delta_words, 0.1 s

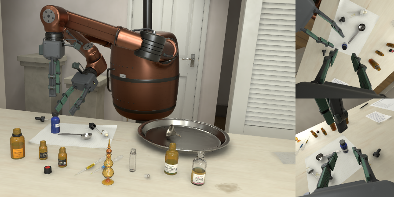R -310 331 1133, -34 61 -71, -90 0 43, 62. L -337 243 1073, 0 100 0, 10 0 -99, 54. Camera 415, 1 23 97, 100 -6 0

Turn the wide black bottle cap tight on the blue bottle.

R right 7 up 13 away 16 tipaway 0 L up 22 tipaway 0
